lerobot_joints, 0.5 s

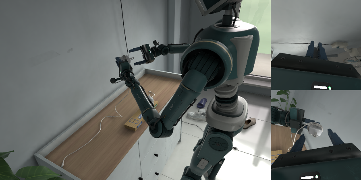R joints 46 44 -57 111 61 -11 136, 525 -22 395, 56 83 -2, 60 -39 70, 78. L joints 22 19 -31 102 -26 -3 -35, 586 57 395, 80 -51 31, -26 18 95, 14. Torso joints 486. Base. Camera -104 895 809, 49 -71 -50, -84 -53 -8
{"right_j1.pos": 46.4, "right_j2.pos": 43.7, "right_j3.pos": -57.3, "right_j4.pos": 111.3, "right_j5.pos": 60.5, "right_j6.pos": -11.1, "right_j7.pos": 136.5, "right_grip.pos": 71, "left_j1.pos": 22.4, "left_j2.pos": 19.2, "left_j3.pos": -31.1, "left_j4.pos": 101.7, "left_j5.pos": -25.8, "left_j6.pos": -3.5, "left_j7.pos": -35.3, "left_grip.pos": 13, "t1.pos": 486.1, "forward.pos": 0.0, "left.pos": 0.0, "turn_left.pos": 0.0}

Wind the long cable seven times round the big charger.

{"right_j1.pos": 57.3, "right_j2.pos": 47.4, "right_j3.pos": -71.4, "right_j4.pos": 109.7, "right_j5.pos": 37.4, "right_j6.pos": -1.6, "right_j7.pos": 103.6, "right_grip.pos": 71, "left_j1.pos": 22.4, "left_j2.pos": 19.2, "left_j3.pos": -31.1, "left_j4.pos": 101.7, "left_j5.pos": -25.8, "left_j6.pos": -3.5, "left_j7.pos": -35.3, "left_grip.pos": 0, "t1.pos": 486.1, "forward.pos": 0.0, "left.pos": 0.0, "turn_left.pos": 0.0}
